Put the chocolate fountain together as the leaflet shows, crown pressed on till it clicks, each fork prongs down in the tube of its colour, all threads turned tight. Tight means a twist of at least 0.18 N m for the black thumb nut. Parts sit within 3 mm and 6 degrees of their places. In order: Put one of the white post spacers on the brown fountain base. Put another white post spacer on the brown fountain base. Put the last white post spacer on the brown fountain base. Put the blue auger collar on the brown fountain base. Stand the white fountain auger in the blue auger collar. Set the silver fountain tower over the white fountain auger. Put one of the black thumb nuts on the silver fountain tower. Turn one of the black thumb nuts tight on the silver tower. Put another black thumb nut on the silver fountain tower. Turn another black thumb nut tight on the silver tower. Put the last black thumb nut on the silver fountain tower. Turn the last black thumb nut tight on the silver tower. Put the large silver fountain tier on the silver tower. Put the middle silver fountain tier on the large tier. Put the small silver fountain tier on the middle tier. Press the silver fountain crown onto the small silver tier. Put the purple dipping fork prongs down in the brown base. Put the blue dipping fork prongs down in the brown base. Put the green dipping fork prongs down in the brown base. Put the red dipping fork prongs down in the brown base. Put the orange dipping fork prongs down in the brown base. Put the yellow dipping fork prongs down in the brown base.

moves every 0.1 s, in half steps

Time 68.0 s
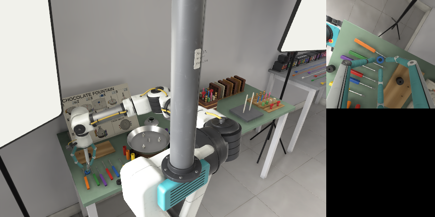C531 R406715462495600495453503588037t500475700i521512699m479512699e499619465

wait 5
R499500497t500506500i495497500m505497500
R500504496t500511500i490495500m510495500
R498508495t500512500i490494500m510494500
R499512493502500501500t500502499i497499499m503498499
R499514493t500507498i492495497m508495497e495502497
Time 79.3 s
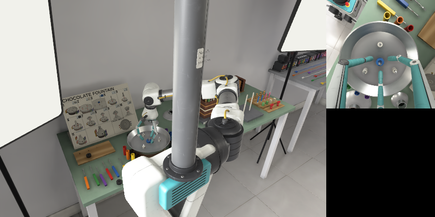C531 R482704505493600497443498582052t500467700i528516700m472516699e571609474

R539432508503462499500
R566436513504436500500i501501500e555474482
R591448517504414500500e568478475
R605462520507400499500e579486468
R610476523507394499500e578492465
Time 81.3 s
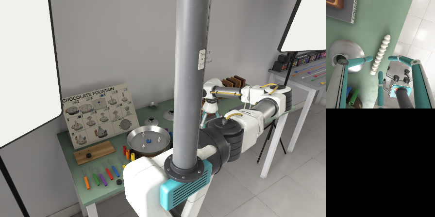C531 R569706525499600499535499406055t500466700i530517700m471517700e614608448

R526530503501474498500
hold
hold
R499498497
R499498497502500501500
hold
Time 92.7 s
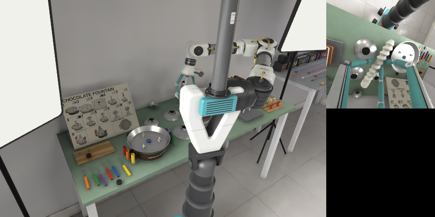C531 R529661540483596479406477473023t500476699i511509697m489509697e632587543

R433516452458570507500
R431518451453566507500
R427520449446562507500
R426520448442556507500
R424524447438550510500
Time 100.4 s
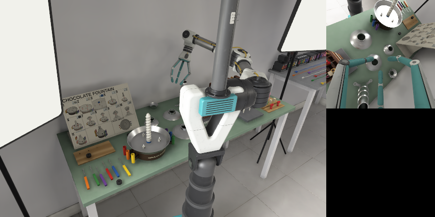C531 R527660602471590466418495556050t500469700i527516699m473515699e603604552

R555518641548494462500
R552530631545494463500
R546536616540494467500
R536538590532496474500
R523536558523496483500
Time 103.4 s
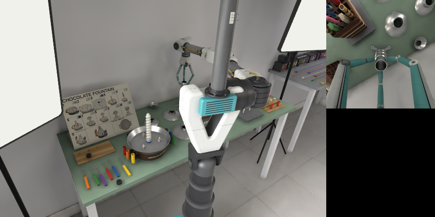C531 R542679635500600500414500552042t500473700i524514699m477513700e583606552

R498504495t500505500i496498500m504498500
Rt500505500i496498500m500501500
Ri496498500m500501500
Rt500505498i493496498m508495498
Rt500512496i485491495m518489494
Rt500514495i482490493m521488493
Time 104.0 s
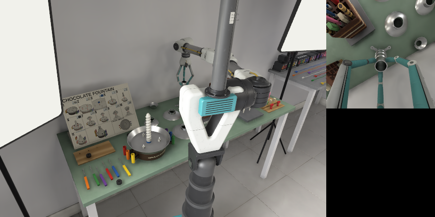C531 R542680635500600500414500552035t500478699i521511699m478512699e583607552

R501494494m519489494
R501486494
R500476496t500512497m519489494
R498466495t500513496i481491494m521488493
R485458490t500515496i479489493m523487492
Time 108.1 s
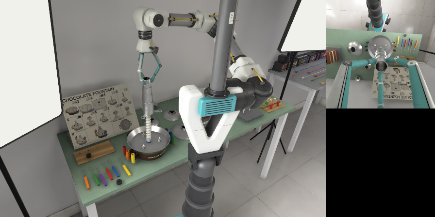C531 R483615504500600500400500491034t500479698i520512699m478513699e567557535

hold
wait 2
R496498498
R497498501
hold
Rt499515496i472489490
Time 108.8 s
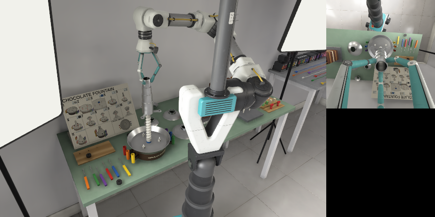C531 R482615505500600500400500491034t500479698i520512699m478513699e567558536

hold
hold
R501506494501504503500
R505520496501506503500
R505542496501506503500
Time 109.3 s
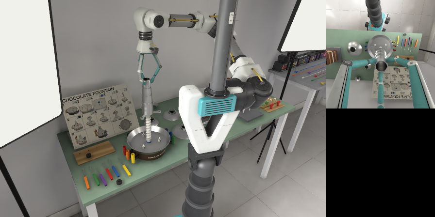C531 R483616505499600500400499493034t500480698i520512699m478513699e568558536

R504564497501504503500
R501586498e506536522
R499600497e502542522
R500608496e498546521
R500610496
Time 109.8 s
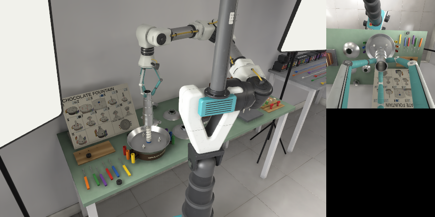C531 R483635505498600500400498494034t500480698i520512699m478513699e568566540

R499604497
R499596497
R497572496
R498550495
R498524495
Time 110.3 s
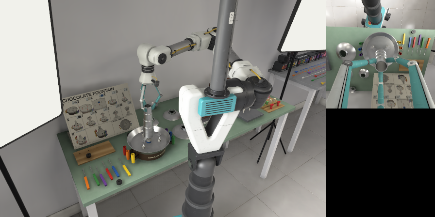C531 R483654505498600500400498495034t500480698i520512699m478513699e567575544

hold
R499500497t499514496i472490490
hold
hold
hold
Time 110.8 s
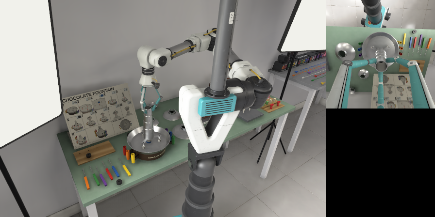C531 R483656505498600500400498494034t500479698i520513699m478513699e567576544

hold
hold
hold
R499504497500498500500
R499510497501496498500
R499516497
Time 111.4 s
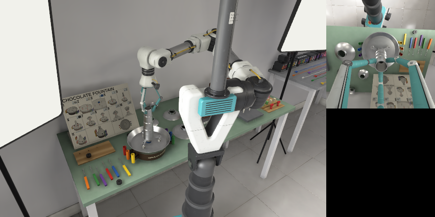C531 R483657505498600500400498493034t500479698i520513699m478513699e567577544

R497518496
hold
hold
R499498497t499513497m530487489
hold
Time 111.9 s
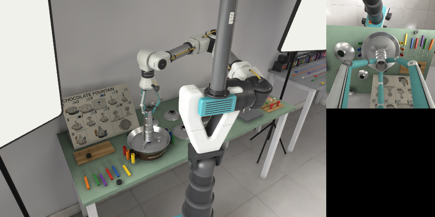C531 R483659505499600500400499493034t500479699i520513699m478513699e566578544

hold
R499504497
R499512497t499510497i479492493m523490492
R499512497t500503499i493497498m508497498
Rt500499500i501500500m499500500
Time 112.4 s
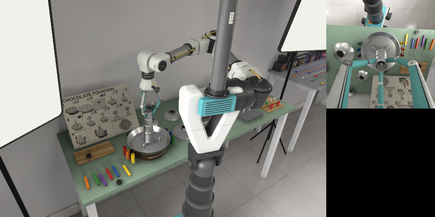C531 R483661505499600500400499493035t500479699i521513699m478514699e566579545

R497502496t500499500i501501500m499501500
R499500497t500498500i501501500m499501500
Rt500498500i501501500m499501500
Rt500493500i504503500m496502500
Ri504502500m496502500
Rt500495500m498501500
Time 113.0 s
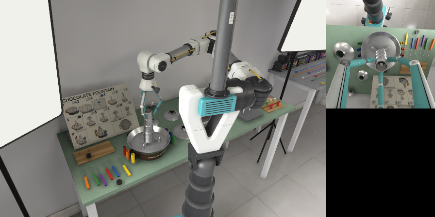C531 R483661505499600500400499493045t500473699i524515699m474516700e566579545

R497492496
R497482496m501499500
R497464496
R499446497e508470493
R499430497e512460491
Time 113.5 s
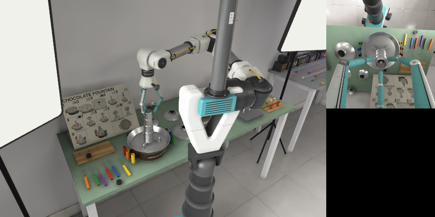C531 R483658505499600500400499493049t500470699i526516699m473516700e566577544

R499418497
R497422496500500500500
R497438496
R497460496
hold
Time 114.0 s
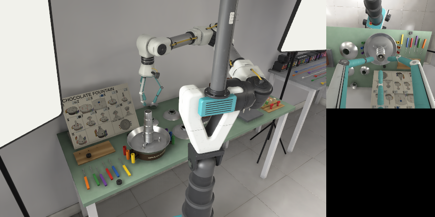C531 R483642505498600500400498493049t500470699i526516699m473515700e568569542

R499492497
hold
hold
hold
B499500501
B496503507
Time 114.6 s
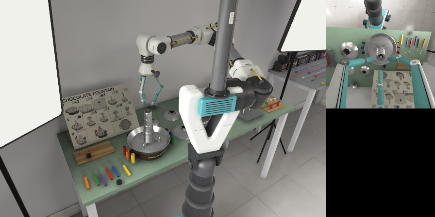C531 R483642505498600500400499493049t500470699i526516699m473515700e568569542

B488509520
B479516534
B471522546
B465526557
B460529565
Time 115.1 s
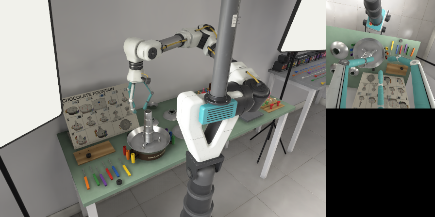C531 R469642480498600500402498479049t500470699i526516699m473515700e546569528

B457531571
B455531573
B455530572
B457529568
B461527562
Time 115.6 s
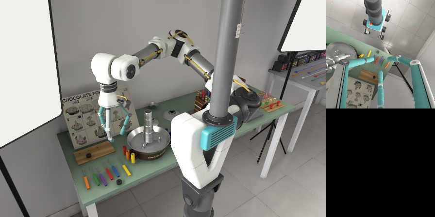C531 R452642429499600500412499453049t500470699i526516699m473515700e515569497

B467523553
B475518542
B483513529
B491507515
hold
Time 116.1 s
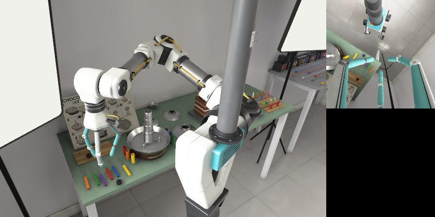C531 R449642401499600500419499441049t500470699i526516699m473515700e503569478

hold
hold
hold
hold
hold
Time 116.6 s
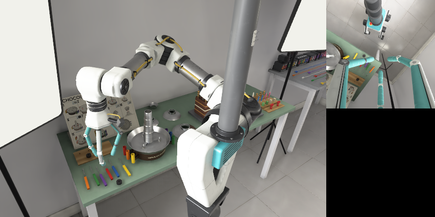C531 R450642402499600499419498441049t500470699i526516699m473515700e502569478

hold
hold
hold
R501498498
R501494507t500504500i496497500m504497500
R502490522
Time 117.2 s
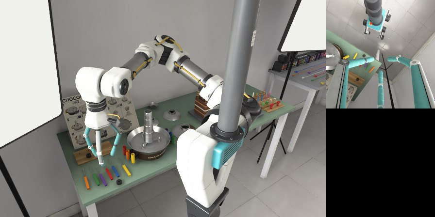C531 R450641403499600500419499441047t500470699i526515699m474515700e502569478

R504492552499502502500t500504500m504498500
R507498583i497498500m504498499
R509508618499504502500t500508498i489494497m512494497
R511518640499504502500t500501500i498499500m503499500
R512526654499504502500t500499501i502501501m497502501e595540585
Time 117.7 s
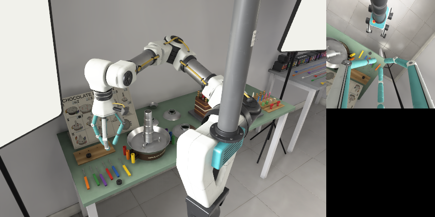C531 R451642422497600498418497443026t500479698i516509698m485509698e514573491

R513530657498504504500e600540579
R511534656498504504500i503502501
R509538655501506503500
R509544655501506503500
R508548654501506503500
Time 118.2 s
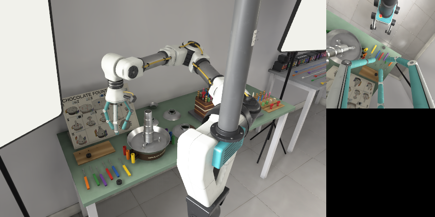C531 R453649453495600497416494446037t500475700i521512700m479513699e535583506

R508552652
R507554651501504503500e571544529
R506560649501504503500e565542524
R506564649500504504500
R505570646500504504500
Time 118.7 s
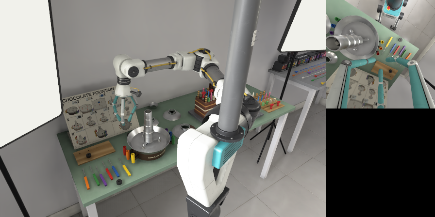C531 R454662490493600496415492449037t500475700i521512700m479513699e549593512

R504576643500504504500
R503584638499504502500
R499592632501504503500e507546504
R497602623501504503500e496546500
R496610612501504503500
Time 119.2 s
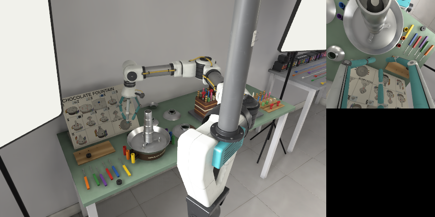C531 R454681520491599494413489451037t500475700i521513700m479513699e552603514

R493616592501504503500
R490618572
R488612548
R489600528502502501500e465550488
R489578512e474536488
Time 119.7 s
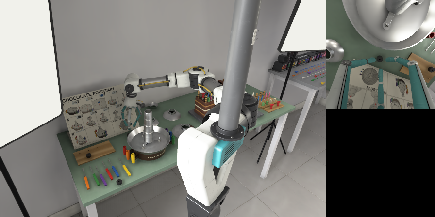C531 R453704535490599494413488453037t500475700i521513700m479513699e546616512

R492552502
R496528498
R499510497
hold
hold
hold
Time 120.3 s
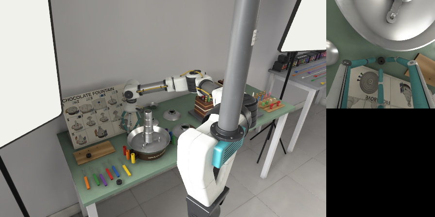C531 R451714536490599494412488453037t500475700i521513700m479513699e544619511

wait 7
R499496497
hold
hold
R498502495
R497510494
R494520494
R494528494
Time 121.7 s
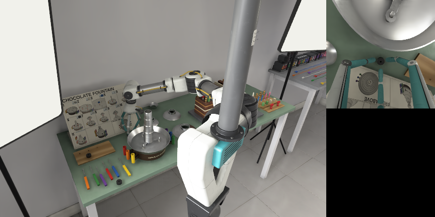C531 R451716536490599494412488453037t500475700i521513700m479513699e543620511

R496526495
R498522495502500501500t500503500i497498500m502499500
R499514497t500505500i495497500m504497500
R501508498t500505500
Rt500505500i496498500m504498500
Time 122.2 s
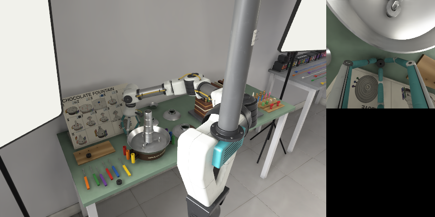C531 R450720536489599495412488453028t500480700i517510700m482510699e542622510

Rt500502499i497498499
Rt500506498i491495497m508496498
R500498496t500510497i487492495m512493496
Rt500511497i486492495m513492495
Rt500510497
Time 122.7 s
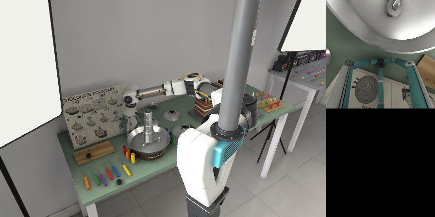C531 R450721536489599495412488453022t500483699i515509699m485509699e542622510

Ri486491495
hold
R501490498
R501482498
R501472498
R504462497
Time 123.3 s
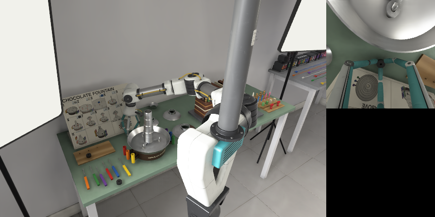C531 R450719536489599495412488453022t500483699i515509699m485508699e542622510

R510444503
R522424514e523462512
R546410532i487491495m513494495
R572404548500502500500
R598408558
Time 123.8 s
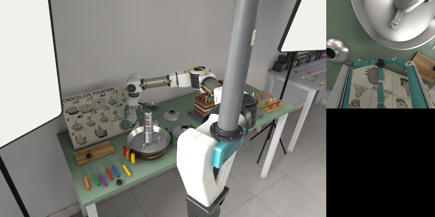C531 R457704541489599495412488454022t500483699i515509699m485509699e550614513

R617416561498504499500
R629428556e608466511
R635440541498504499500e616470504
R628452515500504500500
R615462489500504500500
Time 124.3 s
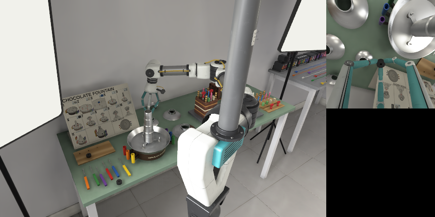C531 R483689552488599495411487456022t500483699i515509699m485509699e575607515

R595478456500504500500
R576488427499506497500
R555500394499506497500
R537508368
R517520350498504499500e551504486
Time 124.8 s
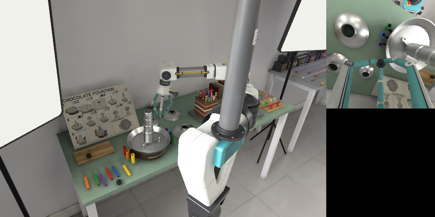C531 R499687536489599496409488460022t500483699i515509699m485509699e595607512

R501526346e527506492
R489532360498504499500e505510498
R486536383e495512502
R487536418
R493530451
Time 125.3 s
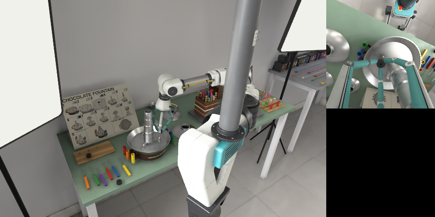C531 R498694509489599496408488462022t500483699i515509699m485509699e597608511

R495518475499500502500
hold
hold
hold
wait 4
Rt500509498i486492495m512494496
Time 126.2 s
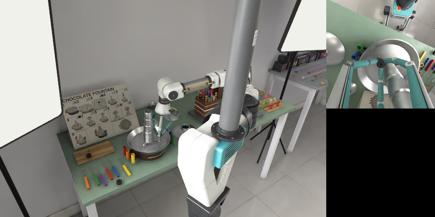C531 R498697506488599495408487462022t500483699i515509699m485509699e596609511

hold
hold
R500504500
R499512502501500498500
R500518500
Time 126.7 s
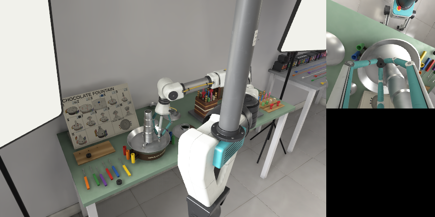C531 R498698506489599495408488462022t500483699i515509699m485509699e596610512

R498518499
R501512498
hold
hold
hold
hold
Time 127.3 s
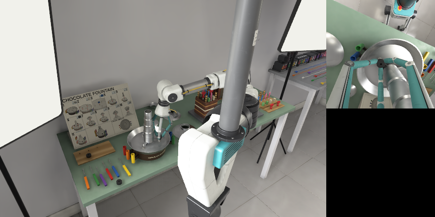C531 R498700506489599495408488462022t500483699i515509699m485509699e595611512

R499500497500510500500
R499500497500524500500
R499500497500544500500
R500500496502558501500i485494495m510493496
R500500496502568501500
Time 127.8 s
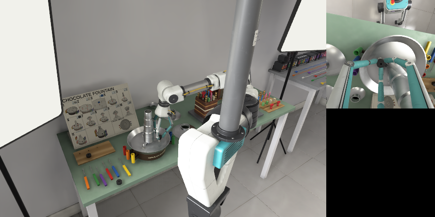C531 R498700506489599499402488486022t500483699i516508699m486509698e596611512

R500498496502570501500
R500498496499560502500
R499498497499546502500t500507497i488495496m508495497
R499498497500524500500t500502499i496498499m503498499
R499496497500506500500t500499500i501500500m500501500
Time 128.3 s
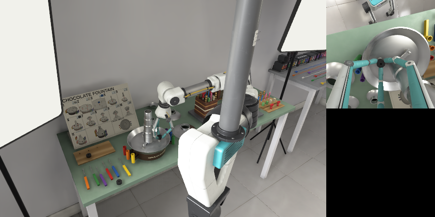C531 R498700506488599503403488521023t500482699i517508699m486509699e596613511

Ri501501500m499501500
R501496498501496503500t500499500i501502500m498501500
R502496496502490508500t500498500i501502500m498501500
R504496497502482517500t500494500i504503500m495503500
R506494497501472528500t500492500i506504500m493504500
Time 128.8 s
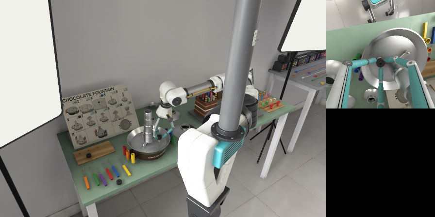C531 R498700506482598502403482513033t500477699i520511700m481512699e599613510

R510494499502464535500m493503501
R510494499502464535500
R507494499502470530500
R504494497503482520500
R499496497501492510500
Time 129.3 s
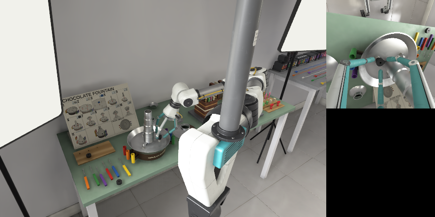C531 R498699506462592497408462493043t500472699i524514700m476514700e614612504

R499498497
hold
hold
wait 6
R498498495
hold
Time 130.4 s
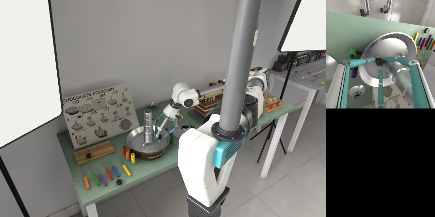C531 R498699506461592497408461492043t500472699i524514700m476514700e615612504

hold
hold
R487500511512470502500
R475500521522444501500e477496513
R471500507521450502500
